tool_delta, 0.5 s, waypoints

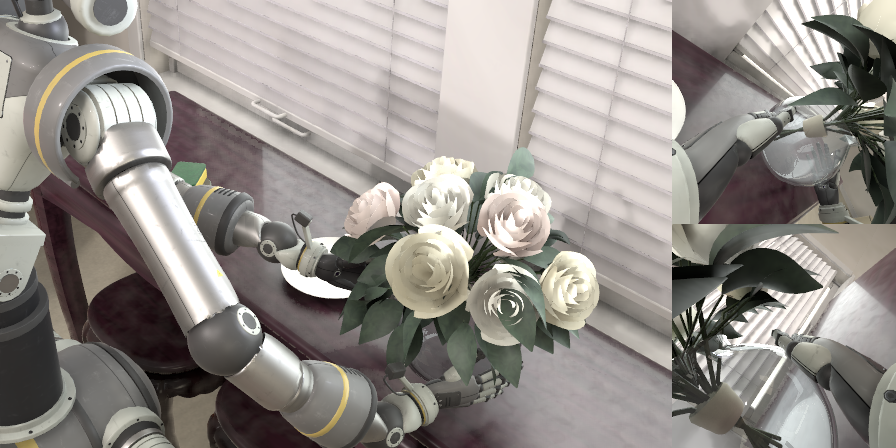R 231 956 1106, 30 -12 95, 95 1 -30, 31, tips 58 74 72, 28 117 86, 5 118 96, -18 111 92, -39 96 78. L 84 934 1227, 48 3 -88, -84 -27 -47, 24, tips 58 -74 73, 27 -107 93, 5 -114 100, -17 -109 94, -38 -91 81. Camera 1725, 1 55 84, 100 -2 0

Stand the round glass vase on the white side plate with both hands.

R497493524500500500484t494504499i499491507m500483510r502484509l503489508 L501501526500500500502t500500500i500500500m500496495r500500500l500500500
